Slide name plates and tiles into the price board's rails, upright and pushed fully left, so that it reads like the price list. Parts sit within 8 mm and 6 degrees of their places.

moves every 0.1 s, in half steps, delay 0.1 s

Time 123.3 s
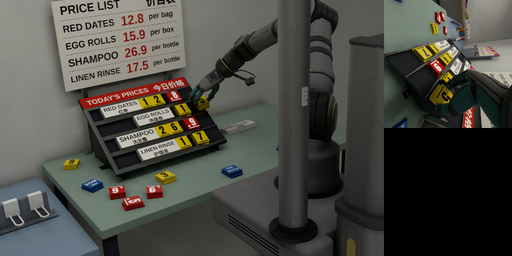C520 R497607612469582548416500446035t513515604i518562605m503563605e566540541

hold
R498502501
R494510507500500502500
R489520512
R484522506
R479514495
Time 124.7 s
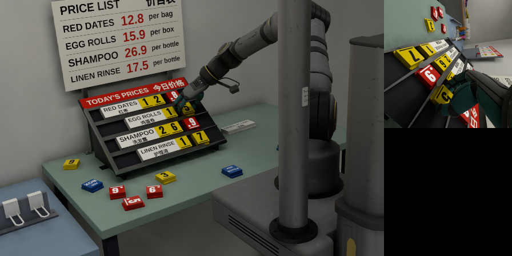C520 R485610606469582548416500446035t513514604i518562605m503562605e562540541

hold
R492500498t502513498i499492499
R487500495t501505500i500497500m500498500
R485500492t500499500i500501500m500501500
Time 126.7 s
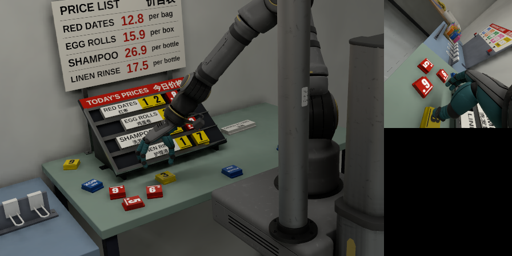C520 R465624533496600506402497481054t513506605i518573605m503573605e548523521

R487552458
R496532483497502497500
R499516494
R500504500
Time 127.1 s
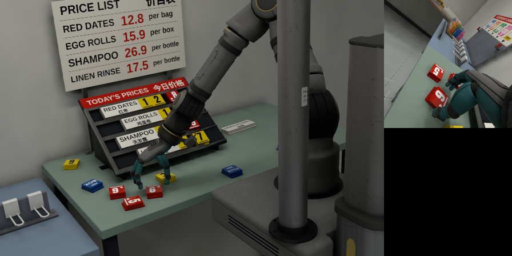C520 R463632525500600500401500485054t513506605i518573605m503573605e541527526

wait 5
R501498502
hold
hold
hold
R501512502500502500500t500505500i500495500m500495500
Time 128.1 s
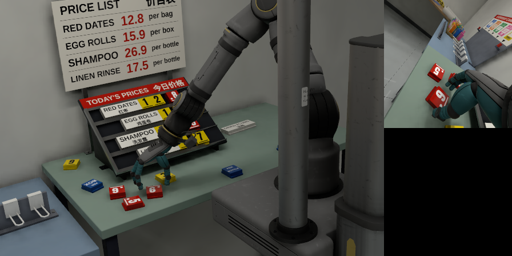C520 R463632525500600500401500485054t513506605i518573605m503573605e541528527

R502524500
R502526500m500495500
R500518500t500504500i500495500m500495500
R500508502500500502500t500504500i500495500m500495500
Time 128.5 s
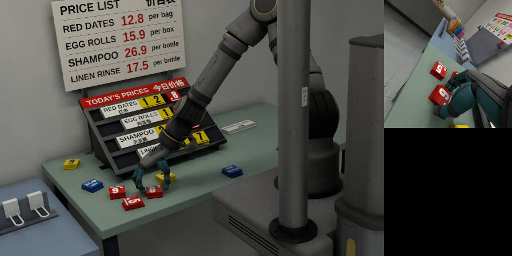C520 R463636525500600500401500486045t513510605i518568605m503568605e541530530

Rt500504500i500495500m500495500
Rt500504500i500495500m500495500
Rt500499500i500495500m500495500
Rt500503500i500498500m500499500
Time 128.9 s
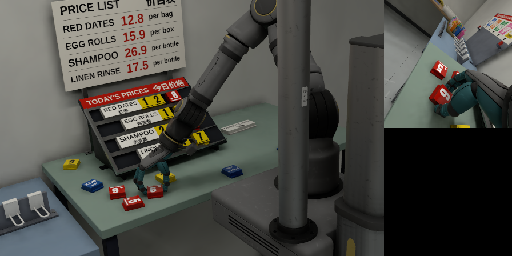C520 R463637525499600500401499486037t513513605i518563606m503563605e541531532

Rt500510498i500495499m500499499
R501488502500504500500t501517497i500493498m501498499
R503466505500508500500t501517497i500492498m501496499
R508448516503526503500t501516497i500489498m500493499
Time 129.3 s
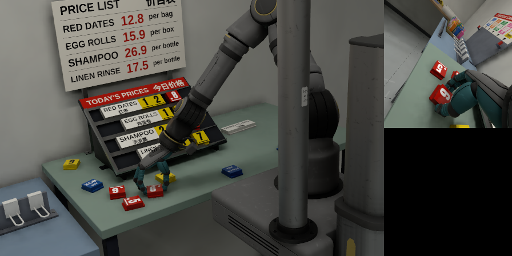C520 R463636525499600500401499487035t513515604i518562605m503563605e541531532

R517444533505552503500
R523450549506578508500i499489498e539464448
R527456558508594510500e533470450
R532460565507600512500e520476451
